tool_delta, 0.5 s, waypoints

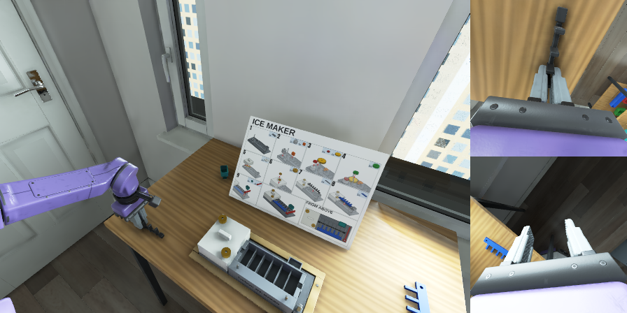R 604 409 -31, 36 93 12, 32 0 -95, 56. L -304 619 430, 0 100 0, -47 0 -89, 11. Base. Camera 641, 0 63 78, 100 0 0

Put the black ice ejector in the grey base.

R500500500 L516498446500500500489 B500500500
